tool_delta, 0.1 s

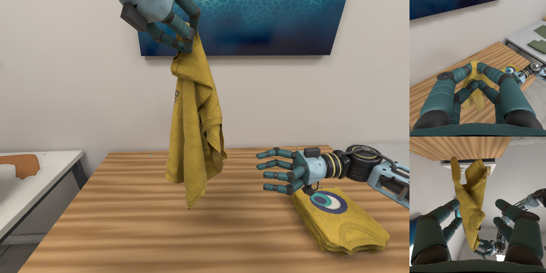R 154 286 367, -99 15 6, -6 1 -100, 60, tips 19 -38 131, 19 38 131, -19 38 131, -19 -38 131. L -33 -12 383, 47 50 73, 84 0 -55, 0, tips 19 5 132, 19 -9 132, -19 -4 131, -19 5 131. Base. Head 3 27. Camera 568, 0 46 89, 100 0 0

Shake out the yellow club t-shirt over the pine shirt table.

R504498508503494500501t500500500i500500500m500500500r500500500 L498502496510500494500t500471481i500541469m500537469r500463470 E500501
